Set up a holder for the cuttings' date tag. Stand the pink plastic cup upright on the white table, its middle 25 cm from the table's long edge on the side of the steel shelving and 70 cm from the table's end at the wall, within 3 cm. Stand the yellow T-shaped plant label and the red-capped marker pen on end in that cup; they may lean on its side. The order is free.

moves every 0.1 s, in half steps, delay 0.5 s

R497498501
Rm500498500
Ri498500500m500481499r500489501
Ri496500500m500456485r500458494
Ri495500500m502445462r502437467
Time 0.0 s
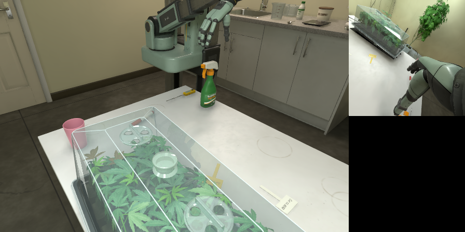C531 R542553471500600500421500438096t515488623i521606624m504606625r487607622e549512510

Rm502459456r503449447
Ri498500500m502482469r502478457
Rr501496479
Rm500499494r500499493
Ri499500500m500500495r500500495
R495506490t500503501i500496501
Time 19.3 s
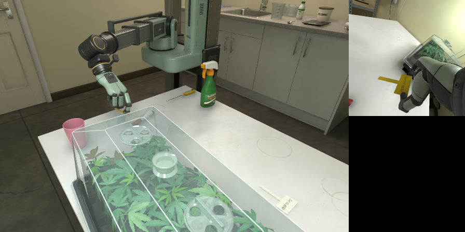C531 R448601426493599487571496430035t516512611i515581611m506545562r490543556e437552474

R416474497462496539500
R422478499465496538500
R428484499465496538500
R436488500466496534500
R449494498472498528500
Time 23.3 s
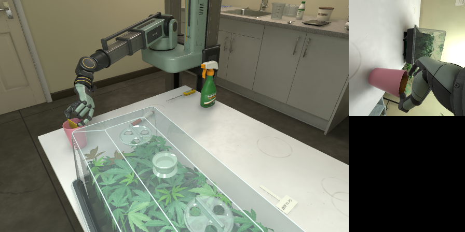C531 R410613424447558438577502436037t517511613i515583614m506544564r490543557e425577493

R513464518
R516454521
R516454521
R513460518
R508474512
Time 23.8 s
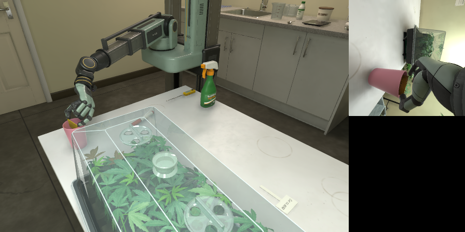C531 R410612425447558438577502436038t515510614i515583615m506543573r490540566e426576494

hold
R501492503
hold
hold
hold
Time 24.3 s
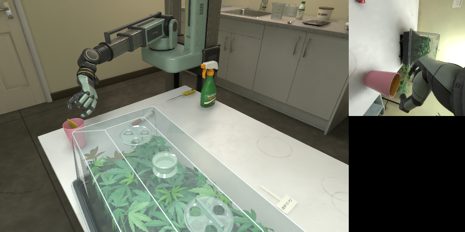C531 R413604428447558438577502436038t515510614i515583615m506543574r490540566e428570498

Rt500499501i500501502
Rt501495505i500506506
Rt502488509i500514509
Rt498483508i500515507
Rt499484504i501511503
Rt501491501i501505501
Rt501495500i500505500
Rt500498500
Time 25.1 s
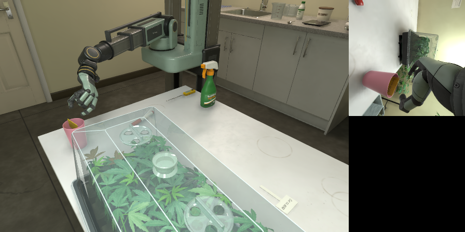C531 R413603428447558438577502436044t516507617i515588619m506543574r490540566e429569498

hold
hold
R510502508504500495500t500503501i500497501
R523508517510500489500t500506501i500494501
R545516529521498482500t500510501i500491501
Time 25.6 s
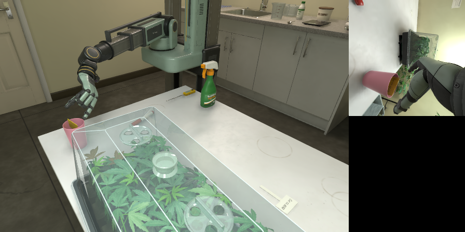C531 R413603428447558438577502436070t516489623i515604624m506543574r490540566e429569498

R560524539530498477500t499511500i500491500
R573528546536498471500t499511500i500495499
R579532551540498468500t500510500
R583534552542498467500t500511500i500497499
R585534553543498465500t500511500i500493499
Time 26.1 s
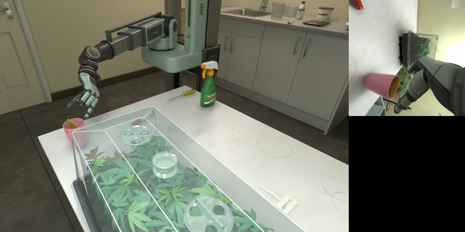C531 R416605430450563440577501436060t516494624i515595627m506543574r490540566e430568498

R585534553543498465500t500511500i500490500
R585534553543498465500t500510500i500490500
R585536553543496465500t500508500i500489500
R585536553543496465500t500499500i500498500
R581536551542498467500t501509498i501489498m500500499r500500499
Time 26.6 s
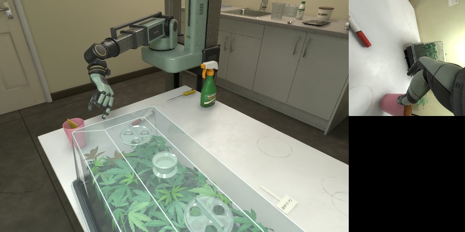C531 R432612440465584458579502438039t515511624i515587625m506543574r490540566e436566499

R576534547540498468500t501500500i500498500m500500501r500500501
R565530539534498472500t500501500i500498500r500500501
R548522531525498477500t500510498i501490498m500500499r500500499
R529512519t499500500i499500500m500501500r500501500
Rt500504500i500497500r500500499
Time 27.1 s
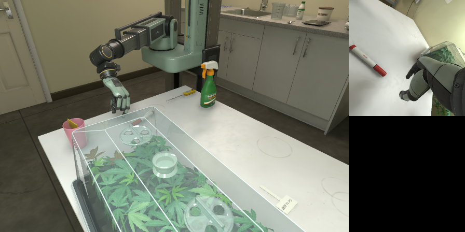C531 R449619451486598483580501440023t515521624i515574625m506543574r490540566e441568496

R505502504503500497500t500494501i499505501m500500501r500500501
hold
hold
hold
R499516502
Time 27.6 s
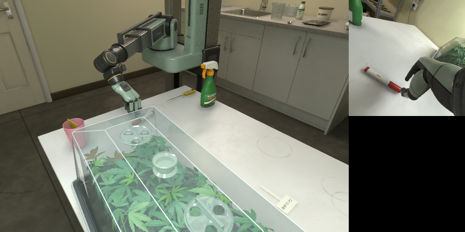C531 R459624457500600499580500440015t515526624i515569625m506544574r490540566e443571494

R497534503
R497550503
R497554501
R497550501
R499544502
R499528502
